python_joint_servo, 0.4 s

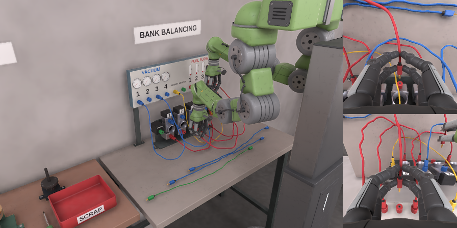R joints -10 5 81 24 54 -140 -29, 560 -118 1058, 0 0 -100, -4 100 0, 2, tips 19 -6 147, 18 12 149, -18 11 146, -18 -12 146. L joints -18 -23 74 41 37 -113 -35, 457 75 884, 0 0 -100, 1 100 0, 1, tips 19 8 148, 18 -9 148, -18 -11 146, -18 12 146. Torso joints 804. Base. Camera -441 891 1590, 73 -52 -43, -59 -81 -3
right.servo_j([-0.166, 0.080, 1.410, 0.411, 0.936, -2.438, -0.507])
right.gripper.move(0.002)
right.move_thumb(0.019, -0.006, 0.147)
right.move_index(0.018, 0.012, 0.149)
right.move_middle(-0.018, 0.011, 0.146)
right.move_ring(-0.018, -0.012, 0.146)
left.servo_j([-0.316, -0.403, 1.297, 0.722, 0.646, -1.973, -0.617])
left.gripper.move(0.001)
left.move_thumb(0.019, 0.008, 0.148)
left.move_index(0.018, -0.009, 0.148)
left.move_middle(-0.018, -0.011, 0.146)
left.move_ring(-0.018, 0.012, 0.146)
torso.move(0.804)
base.move(0.000, 0.000, 0.000)

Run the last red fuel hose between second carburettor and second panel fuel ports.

right.servo_j([-0.164, 0.142, 1.360, 0.392, 0.926, -2.425, -0.519])
right.gripper.move(0.000)
right.move_thumb(0.018, 0.024, 0.128)
right.move_index(0.018, -0.032, 0.118)
right.move_middle(-0.018, -0.028, 0.121)
right.move_ring(-0.018, 0.025, 0.122)
left.servo_j([-0.309, -0.347, 1.249, 0.693, 0.630, -1.941, -0.641])
left.gripper.move(0.000)
left.move_thumb(0.019, -0.023, 0.128)
left.move_index(0.018, 0.033, 0.118)
left.move_middle(-0.018, 0.026, 0.121)
left.move_ring(-0.018, -0.026, 0.122)
